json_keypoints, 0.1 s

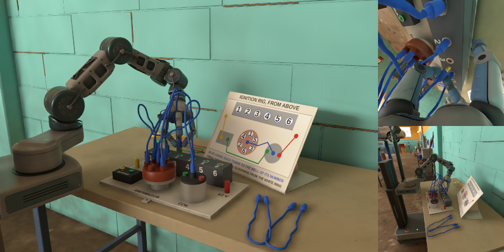R 485 -203 118, -44 -44 -78, 71 -70 0, 9, tips 0 -13 156, 98 0 155, 0 15 157, -98 0 156. Base. Camera -415 -1076 529, 71 65 -27, 67 -74 -2
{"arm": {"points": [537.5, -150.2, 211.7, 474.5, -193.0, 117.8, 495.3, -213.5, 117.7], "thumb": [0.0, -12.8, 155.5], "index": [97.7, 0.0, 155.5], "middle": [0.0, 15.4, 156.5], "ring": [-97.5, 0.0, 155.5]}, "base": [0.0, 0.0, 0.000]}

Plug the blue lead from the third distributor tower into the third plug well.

{"arm": {"points": [536.4, -150.7, 212.0, 477.0, -196.6, 117.9, 491.3, -210.6, 117.8], "thumb": [0.0, 3.2, 146.4], "index": [97.4, 0.0, 155.6], "middle": [0.0, -12.4, 138.5], "ring": [-97.4, 0.0, 155.6]}, "base": [-0.1, 0.0, -0.001]}
